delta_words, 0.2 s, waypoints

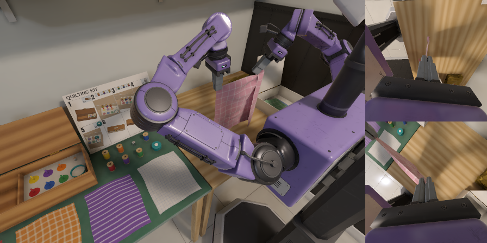R 305 355 712, -48 87 7, 13 0 99, 6. L 128 368 607, 14 99 6, -35 0 94, 2. Base. Camera 717, -1 67 74, 100 2 0

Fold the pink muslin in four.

R right 3 down 9 near 3 ccw 11 close 1 L right 3 down 5 near 6 ccw 6 tipright 1 open 1 B500500500
